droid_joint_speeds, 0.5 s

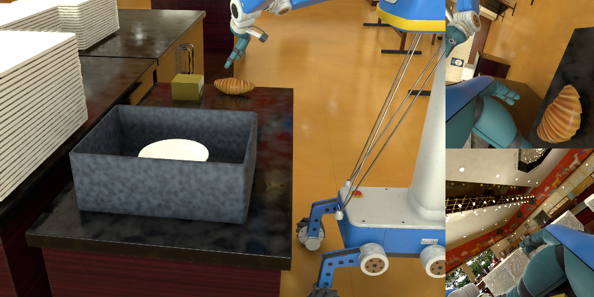R joints 2 62 -21 103 7 34 131, 522 -229 295, 9 99 5, 96 -10 26, 96, tips 15 -12 123, 21 106 124, 4 106 125. L joints 78 32 -95 84 98 -22 -53, 576 -83 116, 41 -10 -91, 25 97 1, 96, tips 15 12 123, 21 -105 124, 4 -105 125. Torso joints 604. Camera 527 1352 518, 5 -89 -45, -100 -6 0

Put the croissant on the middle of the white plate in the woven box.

[0.00, 0.00, 0.00, 0.00, 0.00, 0.00, 0.00, 0.00, 0.000, 0.000, 0.000, 0.000, 0.000, 0.000, 0.000, 0.000, 0.000, -0.06, -0.08, -0.02, -0.08, -0.06, 0.05, 0.02, 0.00, 0.000, 0.000, 0.000, 0.000, 0.000, 0.000, 0.000, 0.000, 0.000, 0.000]
